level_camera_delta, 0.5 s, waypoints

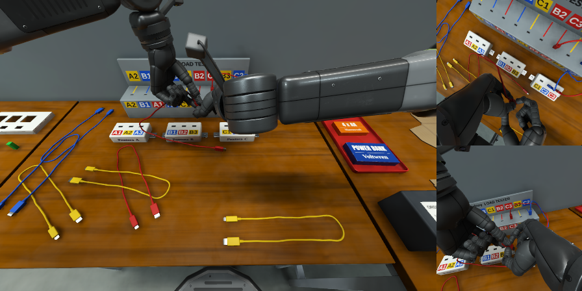R -48 258 342, -65 70 30, 42 0 91, 3, tips 18 33 107, 18 58 108, 7 45 63, -10 43 56, -22 41 51. L -57 237 343, 68 70 -23, 65 -72 -26, 0, tips 15 -38 125, 16 -57 126, 6 -43 71, -10 -40 63, -21 -39 57. Base. Head 0 36. Camera 423, 0 76 64, 100 0 0

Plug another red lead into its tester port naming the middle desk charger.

R500500500500500500512t499491501i499509500m500499505r500499502l500499504 L500500500t502484495i502514495m500500495r500499495l500500496 B500500500 E499500
